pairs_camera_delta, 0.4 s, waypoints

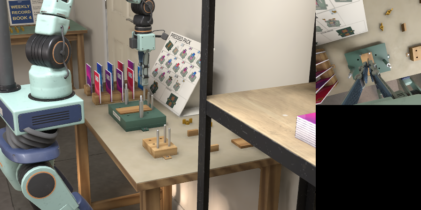R -53 -95 1872, 1 95 30, 38 28 -88, 6. Camera 662, 0 -95 -32

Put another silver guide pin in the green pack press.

position x=-23 y=+6 z=+55 rotation rx=+0.4 ry=+0.0 rz=+0.1 grip=-6
